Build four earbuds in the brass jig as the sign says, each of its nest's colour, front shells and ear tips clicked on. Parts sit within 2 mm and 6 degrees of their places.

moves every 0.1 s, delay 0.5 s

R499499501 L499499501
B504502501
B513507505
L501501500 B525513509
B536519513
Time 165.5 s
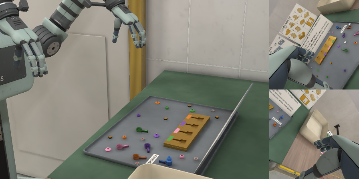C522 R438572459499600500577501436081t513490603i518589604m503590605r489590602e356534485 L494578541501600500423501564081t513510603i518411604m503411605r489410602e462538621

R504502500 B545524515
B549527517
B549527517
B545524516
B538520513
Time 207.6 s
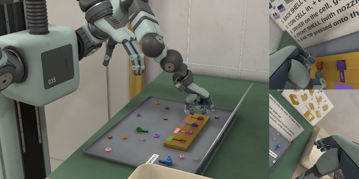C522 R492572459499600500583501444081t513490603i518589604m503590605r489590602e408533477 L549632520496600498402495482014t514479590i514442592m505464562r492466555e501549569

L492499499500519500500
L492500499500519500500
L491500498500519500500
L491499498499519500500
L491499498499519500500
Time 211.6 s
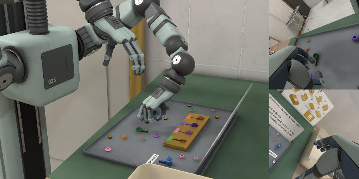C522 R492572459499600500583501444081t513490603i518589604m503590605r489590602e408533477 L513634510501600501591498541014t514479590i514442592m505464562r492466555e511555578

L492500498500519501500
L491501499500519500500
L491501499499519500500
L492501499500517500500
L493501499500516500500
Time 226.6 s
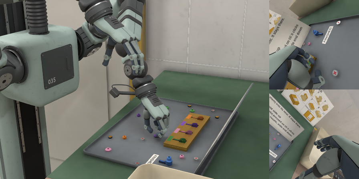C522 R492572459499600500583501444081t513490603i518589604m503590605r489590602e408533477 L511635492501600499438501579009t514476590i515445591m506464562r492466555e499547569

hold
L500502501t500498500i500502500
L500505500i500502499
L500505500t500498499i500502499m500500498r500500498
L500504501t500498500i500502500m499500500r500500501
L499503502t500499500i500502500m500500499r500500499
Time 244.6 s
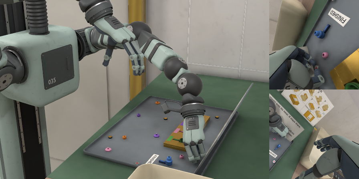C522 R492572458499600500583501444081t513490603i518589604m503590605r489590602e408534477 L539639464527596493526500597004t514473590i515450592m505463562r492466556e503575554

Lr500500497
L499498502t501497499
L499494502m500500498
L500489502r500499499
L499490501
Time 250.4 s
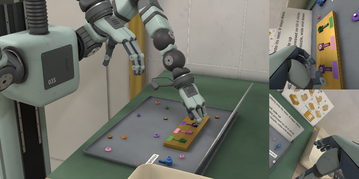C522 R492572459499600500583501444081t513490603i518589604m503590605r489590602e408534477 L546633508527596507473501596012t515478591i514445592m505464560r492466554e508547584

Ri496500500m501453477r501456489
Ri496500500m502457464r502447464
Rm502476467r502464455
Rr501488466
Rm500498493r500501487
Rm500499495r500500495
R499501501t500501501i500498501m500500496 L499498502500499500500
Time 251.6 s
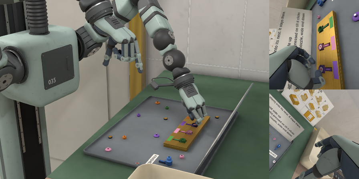C522 R492572459499600500583501444060t513489603i513588604m505536565r491535557e408534477 L546633508527596507473501596010t514477591i514444592m505464562r492466555e508547584

R505550502500498499500i500491493 L497477530498482504500
R505551502i501491496 L497477531498482504500
R505550502500498500500t499495491i501491499 L496478531498482504500
R505550502500498500500t499500488i501495500e513522485 L496479531497482504500
R505551502t500505491i501495500e514524485 L497480531497482504500
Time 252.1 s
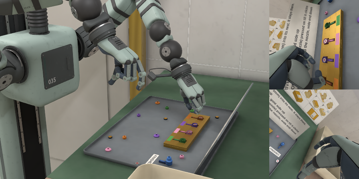C522 R494587459499600500584501446042t512501602i513574599m505537563r491534556e407538470 L545626516521597509456501590010t514477591i514444592m505464562r492466555e506542592

R505548502500499499500t501509494i501495500 L497480531497482503500
R504543501500498499500t501510497 L497480531497482503500
R502533501t501510499 L496480531496483503500
R501523501500499500500t501510499 L496481531496483502500
R501511501t500501499i501495498m500500499r500500499 L496483529496483502500e495502522
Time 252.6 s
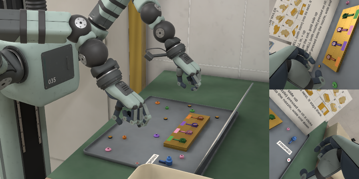C522 R497614460499600500586501448031t513506597i514561592m505537563r491534556e412548462 L543614533511599510429501570010t514477591i514444592m505464562r492466555e499534604

R500503501t500497500i499500500m501500500r501500500 L497485526497485502500e503507522
Rt500499500i499501500r501500500 L498488521498488501500e504507517
Rt500503500m500500501r500500501 L498491514498492501500e502504510
L498495507499496501500e501502504
Rt500504499i501496499m499500500r499500500 Le501500500
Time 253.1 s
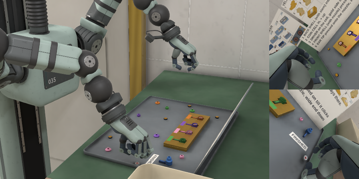C522 R499635460499600500587500450014t514519591i515556592m505537562r491534556e418557458 L542603550503600504410501543010t514477591i514444592m505464562r492466555e491530617

Rt501510496i502489495m500500497r500500498
Rt500501500i500499500m500500499r500500499 L499500500
Rt500499501i499504502m500500501
Rr500500501
Rm500500501
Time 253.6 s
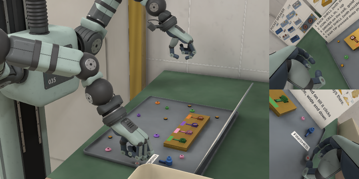C522 R499636460499600500587500451012t514521590i514556591m505537563r492534556e418558458 L541598559500600500403500524010t514477591i514444592m505464562r492466555e492532626

R498498501i500501500
hold
hold
hold
R501503500
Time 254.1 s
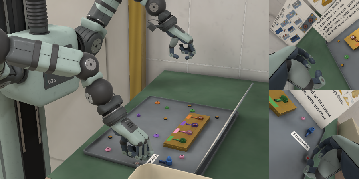C522 R499636460499600500587500451009t514524590i515554592m505537562r492534555e418558458 L541598559500600500403500524010t514477591i514444592m505464562r492466555e492532626

R502506499
R501507499
R500506500
R500505501
R500504501
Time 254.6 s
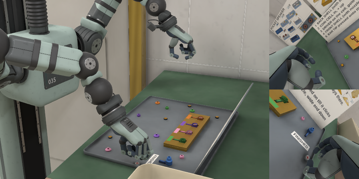C522 R499636460500600500587500451010t514524590i515555592m505537563r492534555e418558458 L541598559500600500403500524010t514477591i514444592m505464562r492466555e492532626

R499503500
R499501500
hold
Rt500501500i500498500
Rt500505500i500495500
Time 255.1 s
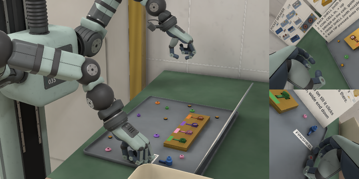C522 R500640460499600500587500451010t514524590i515555592m505537563r492534555e420560457 L541598559500600500403500524010t514477591i514444592m505464562r492466555e492532626

hold
Ri501495500
Ri501495500
Ri500495500
Rt500501500i500495500
Rt500499500i500499499
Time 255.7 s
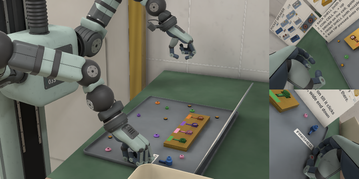C522 R500640460499600500587500451006t514526590i515553592m505536562r492534555e420560457 L541598559500600500403500524010t514477591i514444592m505464562r492466555e492532626

Rt501500499i501499498m500500498r500500498
R499499500t501503499i501497498
R499497500m500500497r500500498
R499493501r500501498
R499490501t500502499m500500498
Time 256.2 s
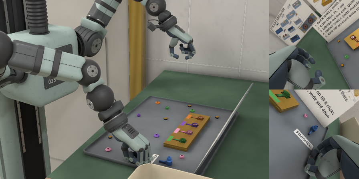C522 R500640460500600500587500451002t514528591i515547593m505536562r492534555e420560457 L541598559500600500403500524010t514477591i514444592m505464562r492466555e492532626

hold
hold
R500499500
hold
hold
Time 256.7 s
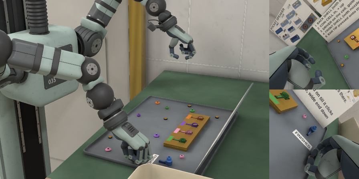C522 R500638460499600500587500451001t515528591i516547592m505537559r492534553e419559457 L541598559500600500403500524010t514477591i514444592m505464562r492466555e492532626

hold
R508497507
R517494515500499500500
R527493524500497500500
R535492529500497500500
R539493532500497500500e537502524
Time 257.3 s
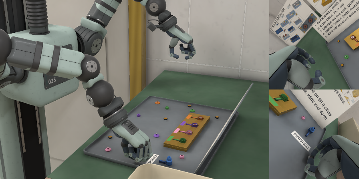C522 R500637460499600500587500451002t515528591i516547592m505537558r492535552e419558458 L541598559500600500403500524010t514477591i514444592m505464562r492466555e492532626

R538494532499497499500e536505525
R536497530500497499500
R532498526500497500500
R525500521
R517500515500499499500
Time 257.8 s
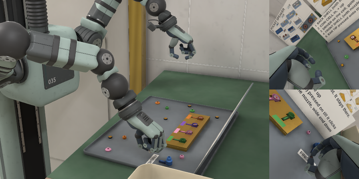C522 R511635469499600500588501453002t515528591i516547592m505537558r492535552e430557465 L541598559500600500403500524010t514477591i514444592m505464562r492466555e492532626

R508499507500499499500
hold
hold
hold
hold
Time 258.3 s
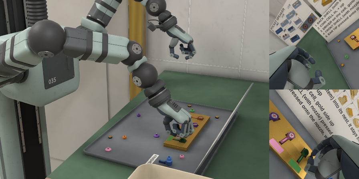C522 R530633483499600499591501458002t515528591i516547592m505537558r492535552e447559478 L541598559500600500403500524010t514477591i514444592m505464562r492466555e492532626

hold
hold
R498499499
hold
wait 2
R499502500
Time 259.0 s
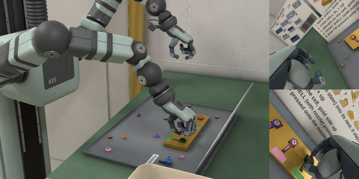C522 R533633485500600499591500458002t515528591i516547592m505537558r492535552e449560480 L541598559500600500403500524010t514477591i514444592m505464562r492466555e492532626

R499504499
R499503499
R499502498
R499501498t500503499i500498500
R500501498
R500502499
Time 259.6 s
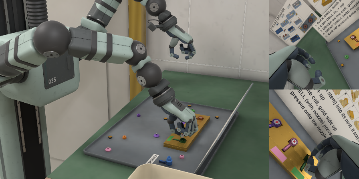C522 R533634485500600499591500458002t515528591i516547592m505537558r492535552e449560480 L541598559500600500403500524010t514477591i514444592m505464562r492466555e492532626

R499502500
Rt500504498
hold
hold
R499499500500501500500t500501499i500498499
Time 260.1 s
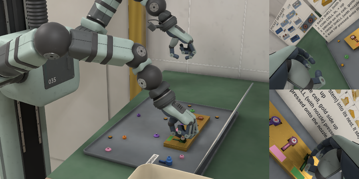C522 R533635484500600499591500458001t515528591i516547593m505536558r492535552e449561480 L541598559500600500403500524010t514477591i514444592m505464562r492466555e492532626

Rt500500501i500499500
R499499501500501500500t500499501i500501500
Rt500498500
Rt500498500i500503500m500500501r500500501
Rt500495500i499507499m500500502r500499502
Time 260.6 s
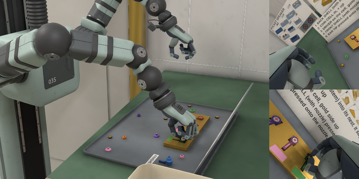C522 R533636484499600499591500458001t514529590i516547593m505536558r492535552e449561480 L541598559500600500403500524010t514477591i514444592m505464562r492466555e492532626

R498496500t500494501i499507499m500500503
R498494501500499500500t500496500i499505499r500500502
R496494510500496500500t500500499m500500502
R494497523500492500500t500501499r500500501
R491499537500487500500
